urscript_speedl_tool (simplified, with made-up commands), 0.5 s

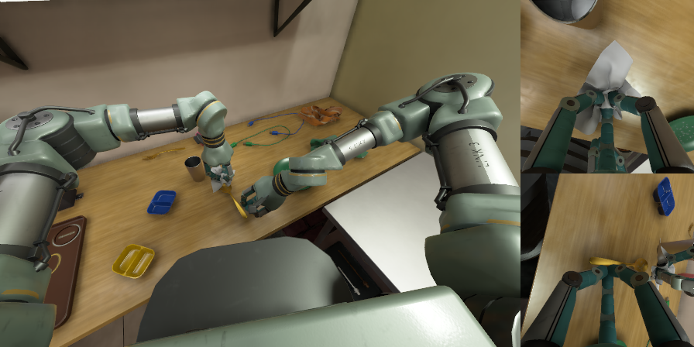R -37 469 280, -59 80 11, -23 -30 93, 0, tips 0 -7 147, 7 4 148, -6 4 147. L -127 455 383, 0 100 -1, 18 1 98, 4, tips 0 9 146, 8 -5 146, -9 -5 145. Base. Head -9 49. Camera 1325, 0 75 66, 100 0 0

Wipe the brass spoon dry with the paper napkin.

right: speedl(in_tool([0.000, 0.000, 0.000, 0.00, 0.00, 0.00]), a=5)
right: rq_move(255)
right: set_thumb([0.000, 0.000, 0.000])
right: set_index([0.000, 0.000, 0.000])
right: set_middle([0.000, 0.000, 0.000])
left: speedl(in_tool([0.002, -0.001, 0.001, 0.00, 0.00, 0.00]), a=5)
left: rq_move(255)
left: set_thumb([0.000, 0.000, 0.000])
left: set_index([0.000, 0.000, 0.000])
left: set_middle([0.000, 0.000, 0.000])
set_base([0.000, 0.000, 0.000])
set_head([0.00, 0.00])
